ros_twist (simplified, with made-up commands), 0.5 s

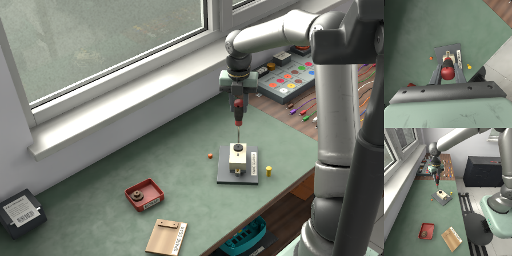R 529 -198 193, 1 -2 -100, -79 -61 0, 28. Base. Camera -283 645 1026, 62 -49 -61, -66 -75 -6

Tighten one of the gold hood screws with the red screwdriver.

twist: {linear: {x: -0.002, y: 0.000, z: 0.000}, angular: {x: 0.00, y: -0.01, z: -2.17}}
gripper: {position: 0.019}
cmd_vel: {linear: {x: 0.000, y: 0.000}, angular: {z: 0.000}}
